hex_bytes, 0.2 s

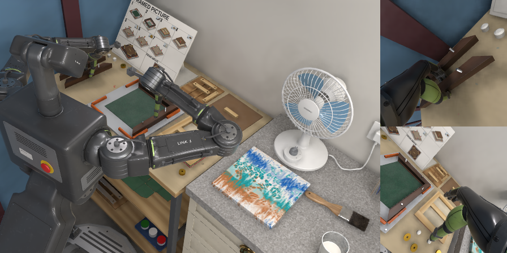R -10 990 1108, 0 100 0, 52 0 85, 96, tips 15 -12 123, 21 106 124, 4 106 125, -13 107 122, -28 104 102. L -379 1169 1507, -12 98 -12, 70 0 -72, 26, tips 15 -26 125, 23 -67 126, 6 -67 126, -10 -41 66, -22 -39 60. Base. Camera 1191, 6 70 71, 100 -8 0

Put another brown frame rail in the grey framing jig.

8008008008008008000008008008008008008008008008008008008008008008007FE803807800800800E9D8017D7800800828800800828800800800800800800800800800800
